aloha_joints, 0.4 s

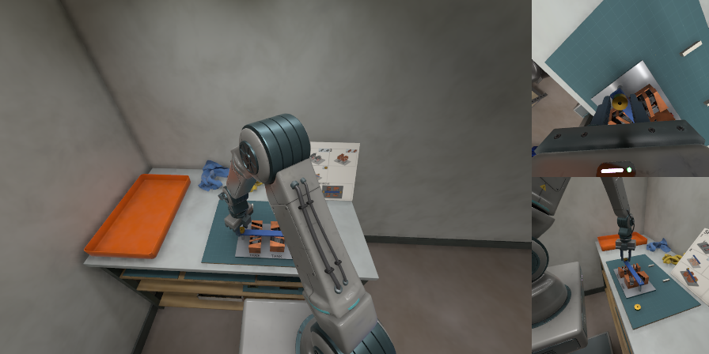R joints -35 37 1 115 -2 28 -20, 433 266 894, 0 0 -100, 83 -55 0, 34. Torso joints 578. Base. Camera 7 153 1595, 73 2 -69, 3 -100 0
[-0.604, 0.650, 0.020, 2.002, -0.028, 0.493, -0.344, 0.31, 0.578, 0.000, 0.000, 0.000]

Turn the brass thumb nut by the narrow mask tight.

[-0.419, 0.662, 0.252, 2.008, -0.327, 0.509, -0.998, 0.31, 0.578, 0.000, 0.000, 0.000]
